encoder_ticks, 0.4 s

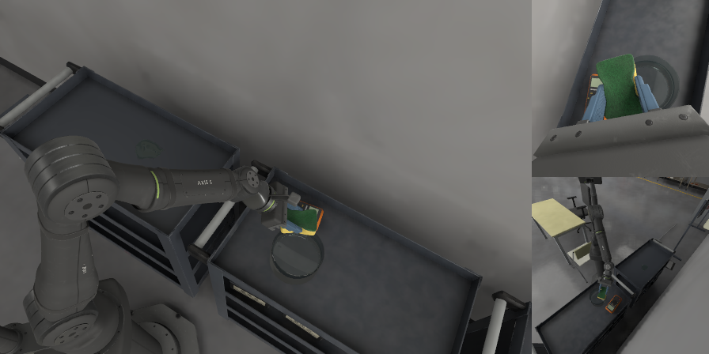R joints -21 28 102 -64 29 -89, 593 114 178, 65 -22 -73, -31 -95 0, 49. Camera 349 -269 1102, 18 49 -85, 97 -25 6
1812,2367,3212,1316,2375,1041,49

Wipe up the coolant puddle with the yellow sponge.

1683,2324,3272,1300,2401,1107,48
